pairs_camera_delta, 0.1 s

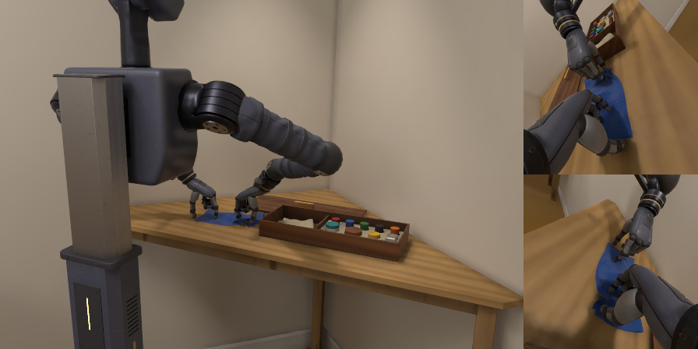R -57 159 1607, -4 97 25, -89 -15 44, 14, tips 15 26 124, 15 66 126, 7 43 73, -10 41 64, -22 39 58. L -206 148 1653, 0 97 24, -99 -3 11, 40, tips 15 -10 125, 15 -85 125, 7 -43 74, -10 -40 66, -21 -39 60. Base. Camera 550, 1 -97 -24

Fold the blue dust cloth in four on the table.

R: position x=+1 y=+0 z=+0 rotation rx=+2.2 ry=-1.1 rz=+4.5 grip=+2 thumb thumb_x=+0 thumb_y=-1 thumb_z=+0 index index_x=+0 index_y=+3 index_z=+0 middle middle_x=+0 middle_y=+0 middle_z=+2 ring ring_x=+0 ring_y=+0 ring_z=+2 little little_x=+1 little_y=+0 little_z=+1 | L: position x=-1 y=+3 z=+2 rotation rx=+0.0 ry=-0.1 rz=+0.3 grip=-1 thumb thumb_x=-1 thumb_y=+0 thumb_z=+0 index index_x=+0 index_y=+2 index_z=+1 middle middle_x=+0 middle_y=+0 middle_z=+0 ring ring_x=+0 ring_y=+0 ring_z=+0 little little_x=+0 little_y=+0 little_z=+0 | base forward=+0 left=+0 turn_left=+0.0
